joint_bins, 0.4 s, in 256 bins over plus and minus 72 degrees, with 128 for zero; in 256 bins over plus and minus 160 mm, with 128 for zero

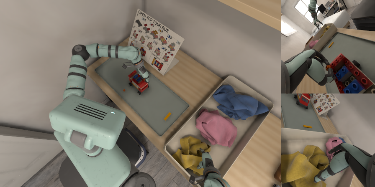R joints 78 128 -77 135 118 -36 3, 392 -362 134, 0 0 -100, 88 48 0, 53, tips 13 -5 105, 13 84 105, 5 36 62. L joints 92 74 -76 100 147 -66 -39, 516 164 119, 1 -5 -100, 2 100 -5, 5, tips 15 -26 90, 15 -50 92, 5 -38 53. Torso joints 153. Base. Camera 227 -146 897, 24 31 -92, 72 -69 -4

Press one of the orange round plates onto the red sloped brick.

128 128 128 128 128 128 128 167 128 128 128 128 128 128 128 128 128 128 128 128 128 128 128 128 40 127 133 128 127 123 128 128 128 129 128 128 128 128
